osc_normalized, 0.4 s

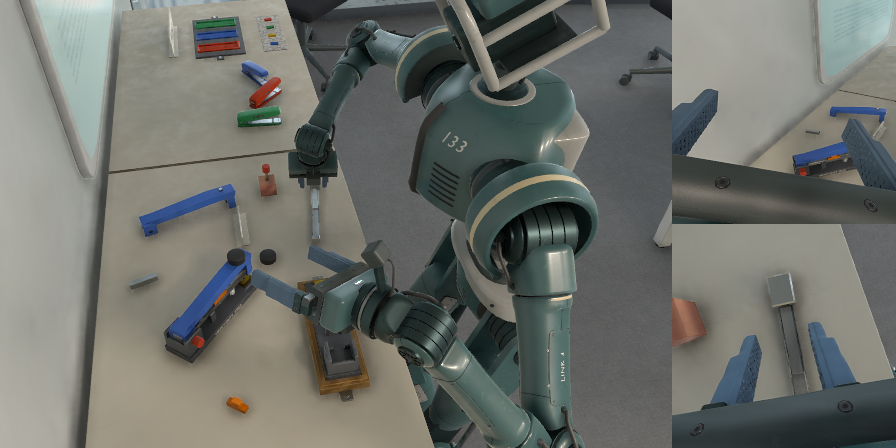R 283 -374 858, -5 -42 -91, -99 13 0, 43. L 402 230 1222, 68 -73 -7, -69 -62 -38, 110. Base. Camera 449 821 1860, -13 -71 -69, -98 18 0

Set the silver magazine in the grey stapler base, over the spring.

[-0.021, -0.006, -0.101, 0.000, 0.000, -0.017, 0.22, 0.000, 0.000, 0.000, 0.000, 0.000, 0.000, -1.00, 0.000, 0.000, 0.000]
